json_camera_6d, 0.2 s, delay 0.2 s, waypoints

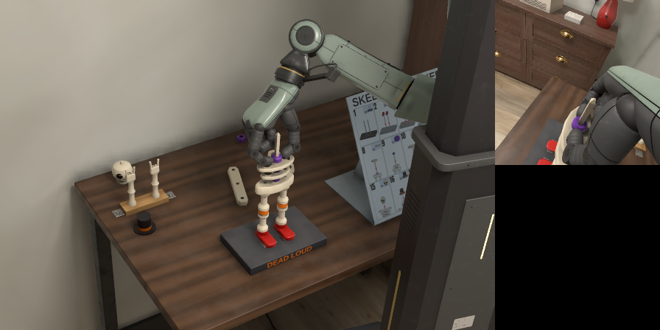R 60 -6 1688, 14 92 36, -85 30 -43, 10, tips 22 35 128, 24 75 131, 8 53 80, -13 50 71. Base. Camera 1216, 3 -80 -60
{"arm": {"position": [0.060, -0.006, 1.688], "rotation": [0.508, 0.247, -0.825, -0.850, 0.301, -0.433], "gripper": 0.010, "thumb": [0.022, 0.035, 0.128], "index": [0.024, 0.075, 0.131], "middle": [0.008, 0.053, 0.080], "ring": [-0.013, 0.050, 0.071]}, "base": [0.000, 0.000, 0.000]}

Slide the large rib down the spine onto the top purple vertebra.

{"arm": {"position": [0.054, -0.022, 1.689], "rotation": [0.509, 0.246, -0.825, -0.850, 0.296, -0.436], "gripper": 0.024, "thumb": [0.022, 0.024, 0.129], "index": [0.022, 0.086, 0.130], "middle": [0.008, 0.052, 0.086], "ring": [-0.013, 0.049, 0.076]}, "base": [0.000, 0.000, 0.000]}
